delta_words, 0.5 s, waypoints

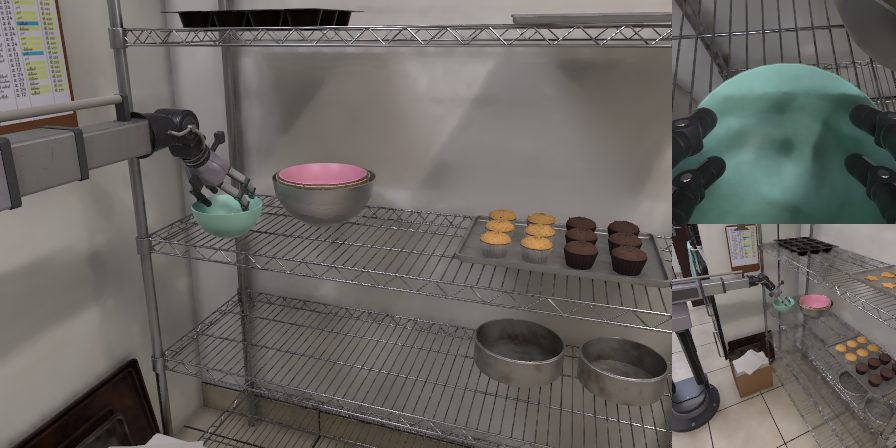R -248 366 1260, 27 76 59, 91 0 -41, 84, tips 19 -50 147, 18 50 147, -18 50 147, -18 -50 147. Camera 448, 0 32 95, 100 1 0

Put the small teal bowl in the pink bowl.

R right 1 down 21 away 1 tipnear 8 tipleft 3 open 20t500489500i500510500m500510500r500490500
